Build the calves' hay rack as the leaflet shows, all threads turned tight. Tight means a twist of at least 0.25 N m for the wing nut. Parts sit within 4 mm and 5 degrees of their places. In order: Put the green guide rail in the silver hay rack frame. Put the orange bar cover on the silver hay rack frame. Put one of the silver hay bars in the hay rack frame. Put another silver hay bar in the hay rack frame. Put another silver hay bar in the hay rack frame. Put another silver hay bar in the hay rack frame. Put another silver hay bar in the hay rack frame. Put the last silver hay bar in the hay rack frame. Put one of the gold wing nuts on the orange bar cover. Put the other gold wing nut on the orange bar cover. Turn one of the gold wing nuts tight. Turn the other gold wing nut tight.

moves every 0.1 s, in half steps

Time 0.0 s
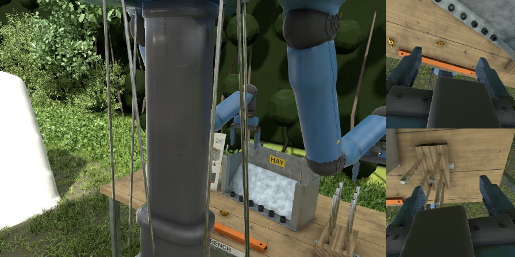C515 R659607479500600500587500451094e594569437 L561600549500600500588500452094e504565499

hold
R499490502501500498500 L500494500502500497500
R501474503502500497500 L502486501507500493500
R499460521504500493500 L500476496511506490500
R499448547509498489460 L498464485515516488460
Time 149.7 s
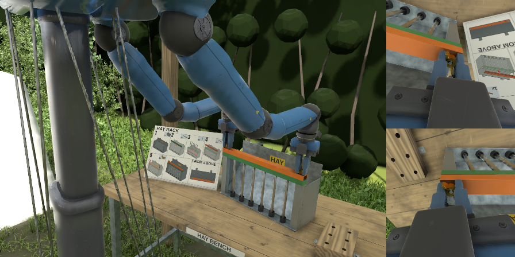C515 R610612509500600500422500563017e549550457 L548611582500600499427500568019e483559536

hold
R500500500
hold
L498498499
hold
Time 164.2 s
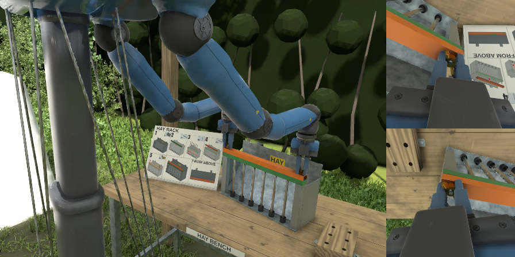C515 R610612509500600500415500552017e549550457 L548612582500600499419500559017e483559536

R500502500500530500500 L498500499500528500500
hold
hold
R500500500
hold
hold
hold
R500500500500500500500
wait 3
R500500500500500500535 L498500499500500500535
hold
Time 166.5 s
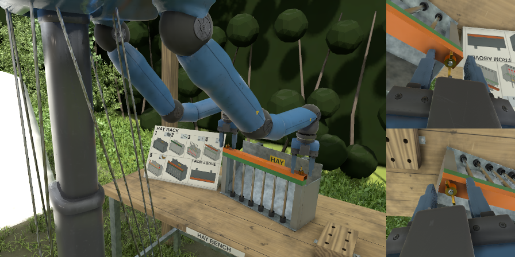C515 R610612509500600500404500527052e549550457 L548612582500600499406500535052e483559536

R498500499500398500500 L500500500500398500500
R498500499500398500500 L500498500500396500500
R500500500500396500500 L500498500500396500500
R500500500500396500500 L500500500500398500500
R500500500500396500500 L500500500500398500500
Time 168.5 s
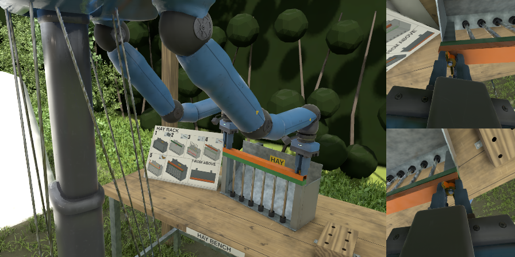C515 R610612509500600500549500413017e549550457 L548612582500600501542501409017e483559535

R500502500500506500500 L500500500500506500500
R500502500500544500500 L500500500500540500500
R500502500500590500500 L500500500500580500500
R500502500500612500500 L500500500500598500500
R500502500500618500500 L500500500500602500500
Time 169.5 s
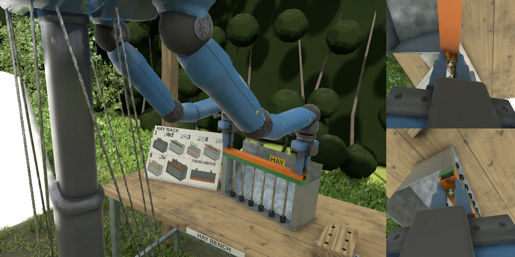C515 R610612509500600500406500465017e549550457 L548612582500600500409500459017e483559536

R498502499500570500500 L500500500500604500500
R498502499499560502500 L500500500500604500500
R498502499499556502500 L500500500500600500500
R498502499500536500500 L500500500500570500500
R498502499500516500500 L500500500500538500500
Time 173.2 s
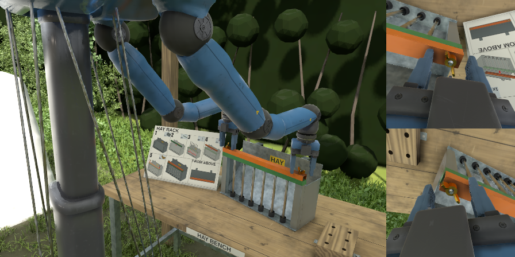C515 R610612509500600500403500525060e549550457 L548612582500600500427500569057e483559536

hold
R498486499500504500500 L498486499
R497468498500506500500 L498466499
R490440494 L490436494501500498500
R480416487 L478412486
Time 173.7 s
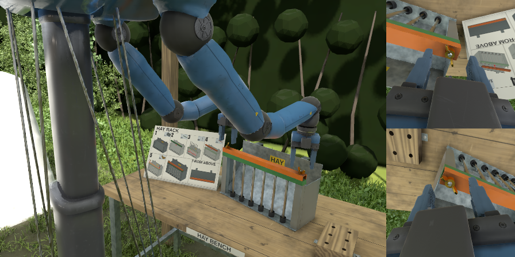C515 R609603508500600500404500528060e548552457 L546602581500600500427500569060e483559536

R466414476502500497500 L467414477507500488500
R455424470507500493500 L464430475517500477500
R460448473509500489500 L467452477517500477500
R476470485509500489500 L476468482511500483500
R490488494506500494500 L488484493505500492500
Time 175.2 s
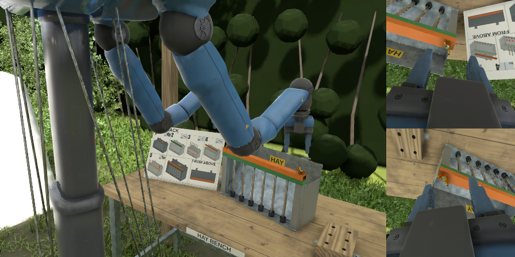C515 R600588502508599507404506528060e540561450 L539587576517598512428504569060e472568528

hold
hold
hold
hold
hold
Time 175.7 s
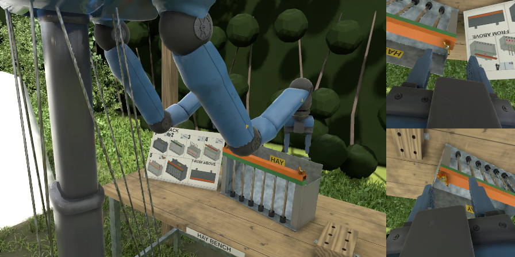C515 R600587502508599507404506528060e540561450 L539587576517598512428504569060e472568528

done
